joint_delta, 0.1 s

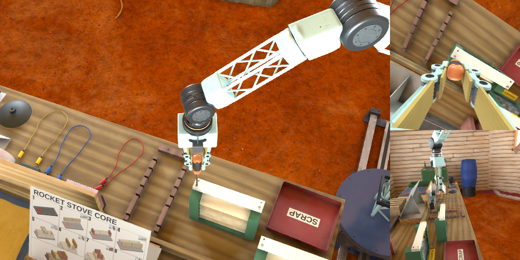R joints -35 54 69 0 57 103, 825 556 390, 0 0 -100, -93 -38 0, 29. Torso joints 334. Base. Camera 539 1312 1822, 20 -51 -84, -93 -36 0

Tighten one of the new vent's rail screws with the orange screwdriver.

R500501498501504295492 B500500500
